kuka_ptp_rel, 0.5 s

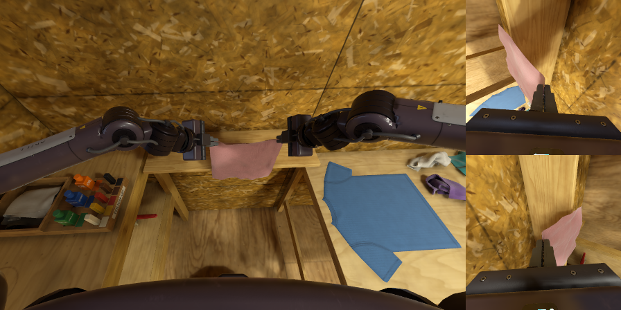R joints 116 59 -123 123 -40 -18 -132, 539 -156 1201, 59 29 -75, -78 -3 -63, 2. L joints 70 56 -77 119 -43 -22 -142, 534 61 1192, 55 -50 -67, 78 4 62, 2. Torso joints 931. Base. Head 0 52. Camera 131 -1 1635, 62 0 -79, 0 -100 0

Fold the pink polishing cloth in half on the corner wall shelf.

R: PTP_REL {A1 -9.82, A2 -7.78, A3 -0.77, A4 -13.62, A5 13.72, A6 -2.17, A7 -8.82}
R: GRIP(0.0)
L: PTP_REL {A1 -4.06, A2 -5.32, A3 -2.99, A4 -14.34, A5 12.87, A6 2.45, A7 -15.10}
L: GRIP(0.1)
